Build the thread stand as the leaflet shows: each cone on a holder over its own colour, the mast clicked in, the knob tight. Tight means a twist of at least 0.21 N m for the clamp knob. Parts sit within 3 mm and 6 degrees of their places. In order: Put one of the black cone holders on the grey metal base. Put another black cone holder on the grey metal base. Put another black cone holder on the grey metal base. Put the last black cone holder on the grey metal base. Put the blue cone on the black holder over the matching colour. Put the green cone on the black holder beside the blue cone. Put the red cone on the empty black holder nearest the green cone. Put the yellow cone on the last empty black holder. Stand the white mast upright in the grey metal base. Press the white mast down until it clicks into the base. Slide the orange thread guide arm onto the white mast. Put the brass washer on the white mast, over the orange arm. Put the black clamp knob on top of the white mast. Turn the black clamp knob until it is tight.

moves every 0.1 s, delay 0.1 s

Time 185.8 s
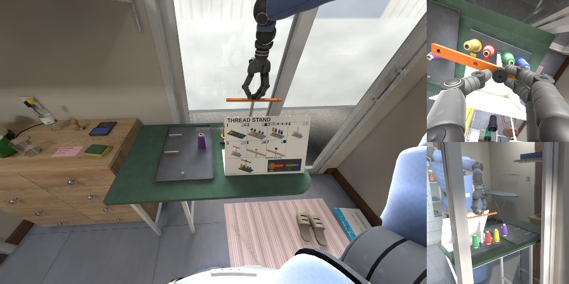C543 R555578436500600500595500530024t500477677i515523678m485523679e611463343

Rt500505500
Rt500505498i500496499m500495498
Rt500511495i500490496m500488496
Rt500517492i500484494m500483494
R499498499500506500500t500518492i500484494m500483494e504508505
R499498499500525500500i500485495
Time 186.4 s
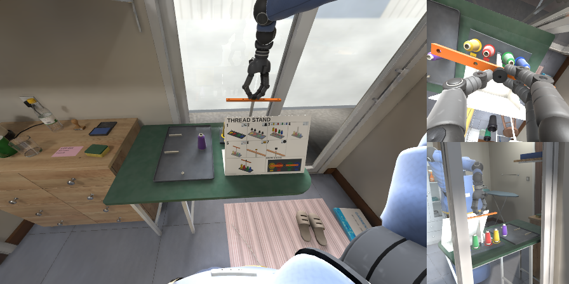C543 R555578436500600500596500529019t500480676i515521677m485521678e612464343

R499497500500543500500m500485495
R499497500500550500500
R499498500500550500500
R499498500500551500500
R500497500500552500500e505514508
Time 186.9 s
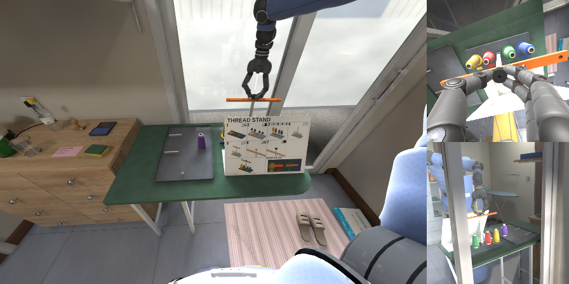C543 R555578436500600500587500451018t500480676i515521677m485520678e617472347

R500497499500551500500
R500497499500550500500
R500497499500551500500e504513507
R500498499500550500500
R500497498500550500500
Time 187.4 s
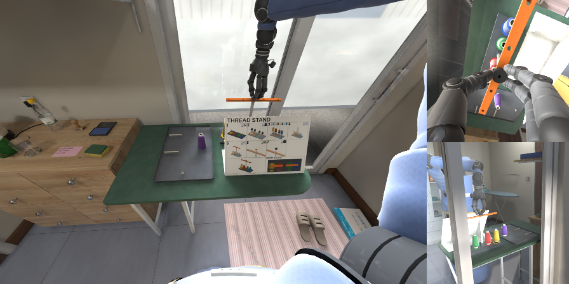C543 R555578437500600500511500401018t500480676i515521677m485520678e621478349

R500497498500549500500e503511506
R500498498499549500500
R500497498499549500500
R500497498500549499500e502510505
R499497497500549499500
